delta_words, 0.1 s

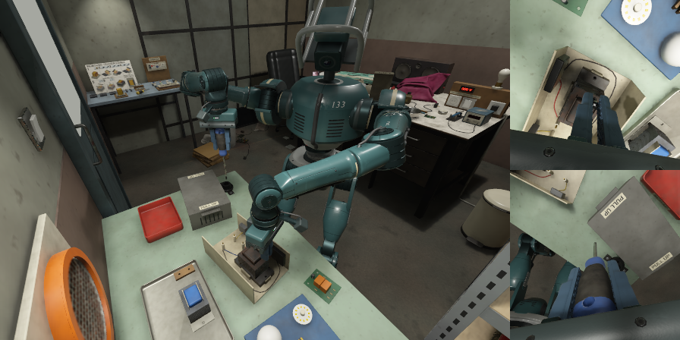R -121 365 689, 1 100 0, -99 1 11, 32. L 14 531 392, 1 100 -1, -52 0 -85, 7. Base. Camera 662, -2 56 83, 100 3 0

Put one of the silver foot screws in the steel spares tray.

R right 0 close 32 L right 0 close 7 B500503490
